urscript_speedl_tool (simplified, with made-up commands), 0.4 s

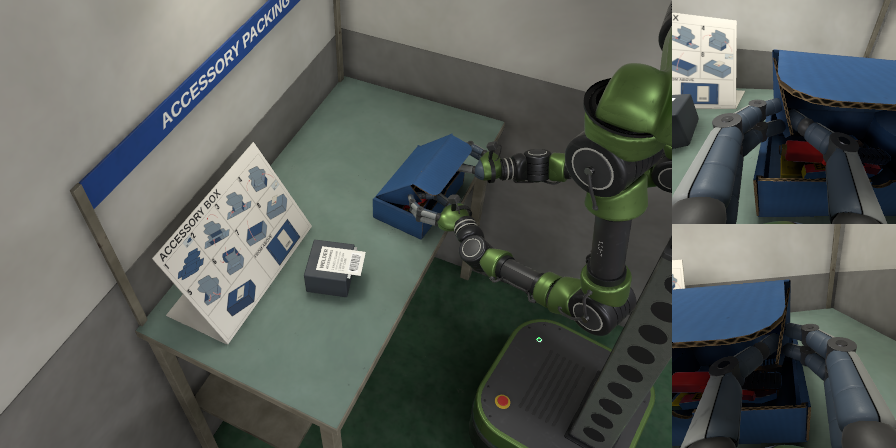R 254 1313 1366, -83 0 56, 56 -2 83, 0, tips 0 -11 145, 12 8 146, -12 5 142. L 142 1318 1198, -81 0 59, 59 1 81, 0, tips 0 9 144, 12 -9 147, -12 -5 142. Base. Camera 2259, -4 76 65, 100 5 0

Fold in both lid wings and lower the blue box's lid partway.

right: speedl(in_tool([0.000, 0.000, 0.000, 0.00, 0.00, 0.00]), a=5)
right: rq_move(226)
right: set_thumb([0.000, -0.018, 0.001])
right: set_index([0.000, 0.026, 0.001])
right: set_middle([0.000, 0.022, 0.005])
left: speedl(in_tool([0.000, 0.000, 0.001, 0.00, 0.00, 0.00]), a=5)
left: rq_move(255)
left: set_thumb([0.000, 0.000, 0.000])
left: set_index([0.000, 0.008, -0.008])
left: set_middle([0.000, 0.000, 0.000])
set_base([0.000, 0.000, 0.000])
